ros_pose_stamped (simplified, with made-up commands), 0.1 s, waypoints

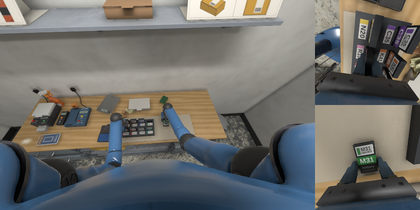R 514 -106 31, 0 0 -100, -1 100 0, 59. L 422 255 80, 0 0 -100, 100 1 0, 18. Base. Camera 100 -4 947, 54 -3 -84, -6 -100 0
right_pose: {position: {x: 0.5135, y: -0.1058, z: 0.0309}, orientation: {x: 0.005, y: -1.000, z: 0.000, w: 0.001}}
right_gripper: {position: 0.0585}
left_pose: {position: {x: 0.4219, y: 0.2551, z: 0.0801}, orientation: {x: 0.702, y: 0.712, z: -0.001, w: 0.001}}
left_gripper: {position: 0.0182}
base: {forward: 0.0000, left: 0.0000, turn_left: 0.000}

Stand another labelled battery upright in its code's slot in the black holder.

right_pose: {position: {x: 0.5131, y: -0.1057, z: 0.0271}, orientation: {x: 0.001, y: -1.000, z: 0.000, w: 0.001}}
left_pose: {position: {x: 0.4221, y: 0.2561, z: 0.0742}, orientation: {x: 0.703, y: 0.712, z: 0.004, w: -0.004}}
left_gripper: {position: 0.0145}
base: {forward: 0.0003, left: -0.0004, turn_left: 0.000}
